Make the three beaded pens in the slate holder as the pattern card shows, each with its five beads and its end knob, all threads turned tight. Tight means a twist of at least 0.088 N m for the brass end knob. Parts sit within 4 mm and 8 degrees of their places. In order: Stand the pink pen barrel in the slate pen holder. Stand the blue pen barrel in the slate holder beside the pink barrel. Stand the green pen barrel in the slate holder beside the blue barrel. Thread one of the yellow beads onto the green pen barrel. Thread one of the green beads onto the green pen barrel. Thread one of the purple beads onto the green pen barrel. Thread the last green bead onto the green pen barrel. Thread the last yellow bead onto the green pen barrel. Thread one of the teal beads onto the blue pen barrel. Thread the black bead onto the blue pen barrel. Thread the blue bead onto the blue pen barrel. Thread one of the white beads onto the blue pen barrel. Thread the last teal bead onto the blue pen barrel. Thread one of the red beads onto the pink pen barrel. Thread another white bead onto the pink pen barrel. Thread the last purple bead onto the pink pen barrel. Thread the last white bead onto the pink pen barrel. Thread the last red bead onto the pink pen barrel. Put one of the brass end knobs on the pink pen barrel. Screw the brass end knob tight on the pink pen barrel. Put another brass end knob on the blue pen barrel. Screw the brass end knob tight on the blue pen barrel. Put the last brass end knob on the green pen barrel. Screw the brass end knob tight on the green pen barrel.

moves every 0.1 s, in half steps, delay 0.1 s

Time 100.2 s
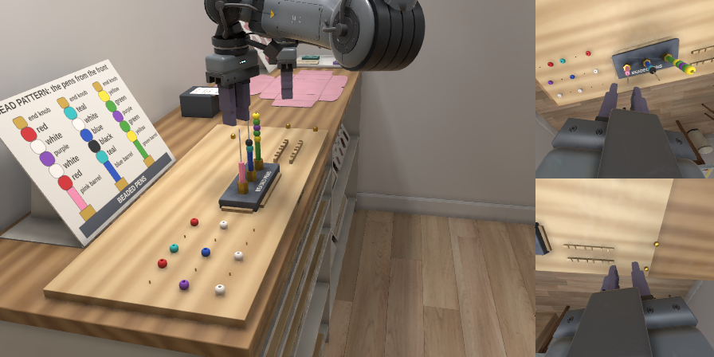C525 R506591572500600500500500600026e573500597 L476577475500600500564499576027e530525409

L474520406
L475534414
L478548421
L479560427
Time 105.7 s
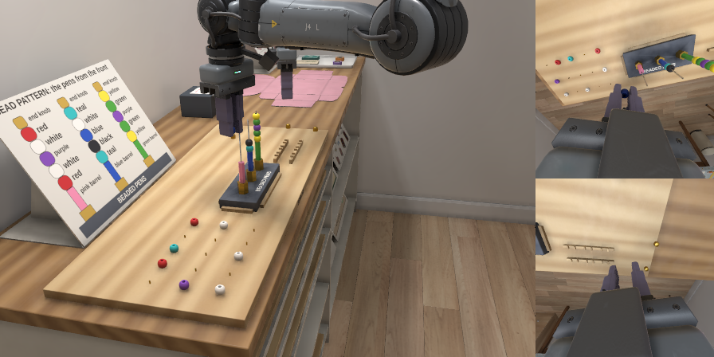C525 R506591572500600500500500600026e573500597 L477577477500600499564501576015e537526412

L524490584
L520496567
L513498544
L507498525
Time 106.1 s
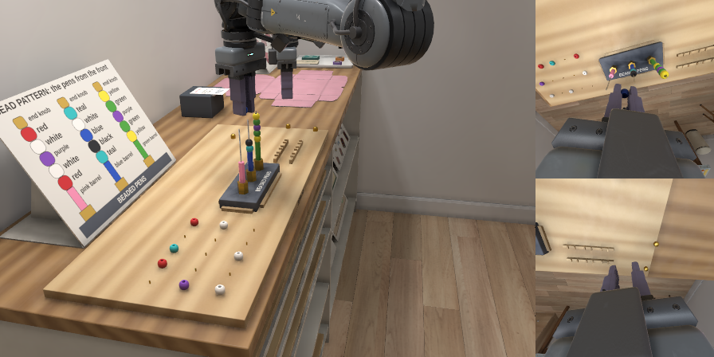C525 R506591572500600500500500600026e573500597 L482575494500600499564500576015e532526420

L503500510
hold
L500500502
hold
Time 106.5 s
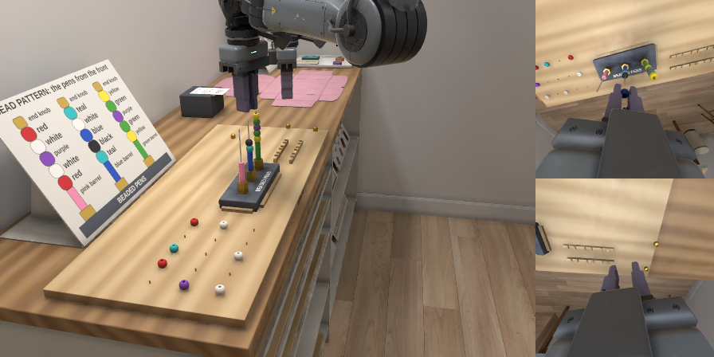C525 R506591572500600500500500600026e573500597 L482575496500600500564500576015e532526421

hold
L500516500
L500532500
L500534500
L500530500
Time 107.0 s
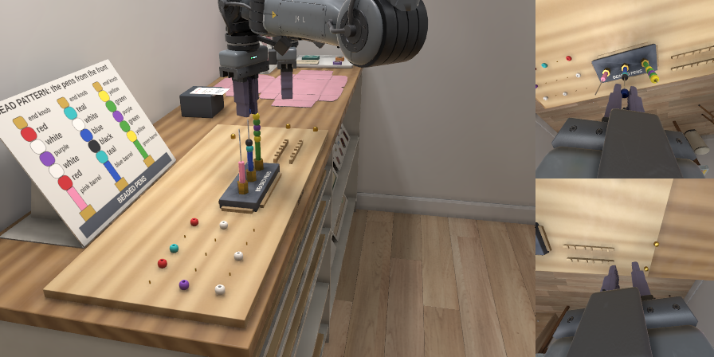C525 R506591572500600500500500600026e573500597 L482580496500600500564500576015e533526422

L500540498
L502552498
L502542500
L500524500
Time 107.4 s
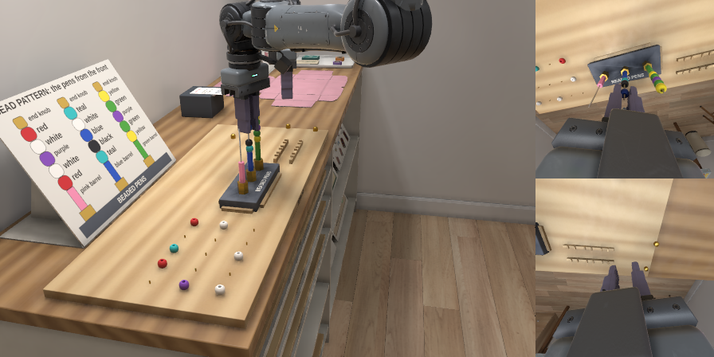C525 R506591572500600500500500600026e573500597 L483589496500600499564500577015e534526423

L498510500
L500504500
hold
hold
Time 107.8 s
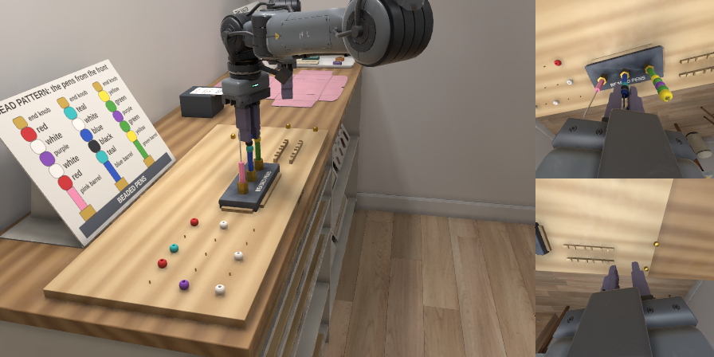C525 R506591572500600500500500600026e573500597 L483592496500600500564500576015e534526423

L500500500500500500512
hold
hold
hold
L500494500
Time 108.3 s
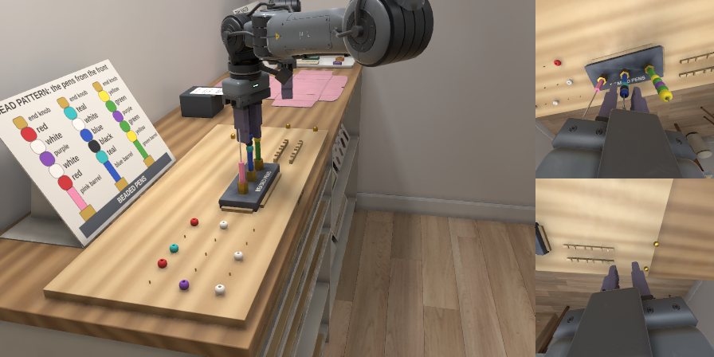C525 R506591572500600500500500600026e573500597 L483592496500600500564500576027e534526423

L500474500
L498450498
L493436479
L487436458
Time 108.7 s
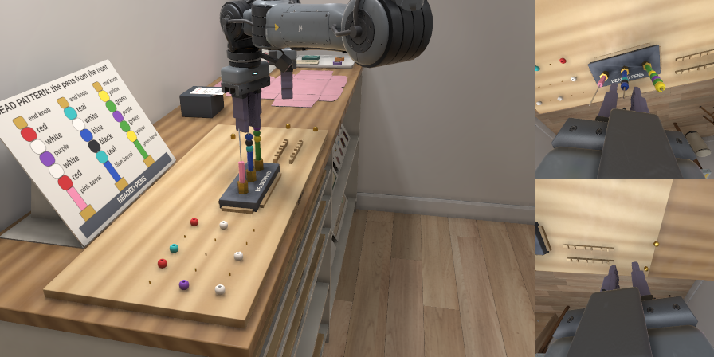C525 R506591572500600500500500600026e573500597 L482582494500600500564500576027e534526420

L481460431
L475490412
L474512404
L473526408
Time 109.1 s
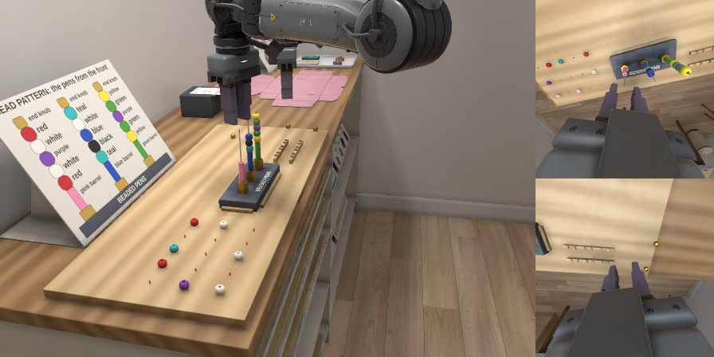C525 R506591572500600500500500600026e573500597 L477578476500600500564500576027e540526412

L478546421
L480568433
L485582448
L489586460
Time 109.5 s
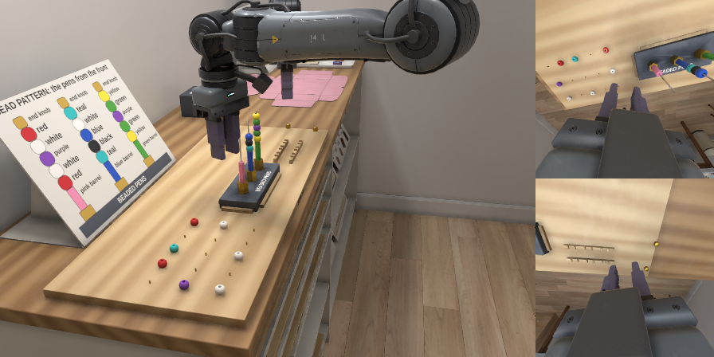C525 R506591572500600500500500600026e573500597 L472592461501600500565500576027e546525412

L492580469
L493568475
L494546481
L495526489
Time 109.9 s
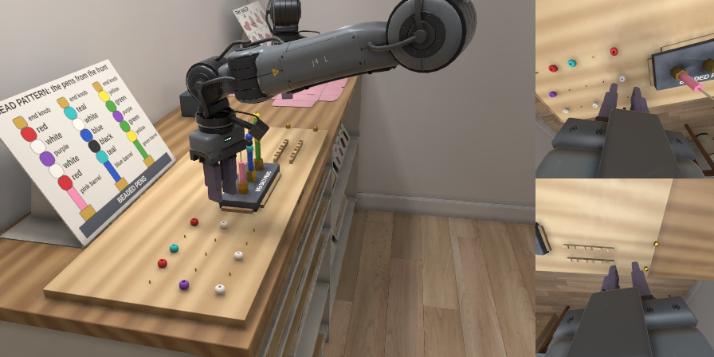C525 R506591572500600500500500600026e573500597 L470607455500600500565500576027e546525414

L499512496
hold
hold
hold
L498516500
